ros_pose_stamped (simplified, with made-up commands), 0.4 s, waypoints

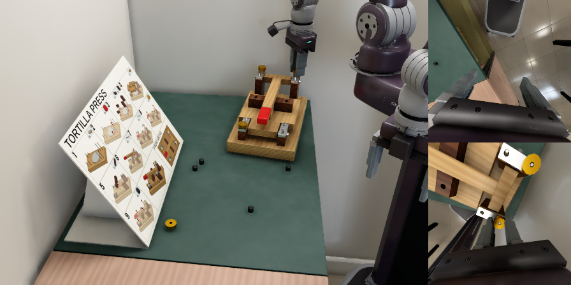R -43 -475 1000, 0 0 -100, -45 -89 0, 24. L 349 14 1057, 0 0 -100, 0 100 0, 94. Base. Camera 1078 224 1602, -61 -57 -56, -68 73 -1
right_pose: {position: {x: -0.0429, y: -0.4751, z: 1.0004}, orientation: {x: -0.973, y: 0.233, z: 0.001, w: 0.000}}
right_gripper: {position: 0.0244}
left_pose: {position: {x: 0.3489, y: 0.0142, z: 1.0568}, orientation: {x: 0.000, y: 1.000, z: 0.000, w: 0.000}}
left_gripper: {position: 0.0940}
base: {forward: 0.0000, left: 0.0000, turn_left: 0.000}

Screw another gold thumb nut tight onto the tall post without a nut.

right_pose: {position: {x: -0.0423, y: -0.4758, z: 1.0005}, orientation: {x: -0.796, y: 0.605, z: 0.001, w: 0.001}}
right_gripper: {position: 0.0005}
left_pose: {position: {x: 0.3488, y: 0.0144, z: 1.0568}, orientation: {x: 0.000, y: 1.000, z: 0.000, w: 0.000}}
base: {forward: 0.0000, left: -0.0001, turn_left: 0.000}
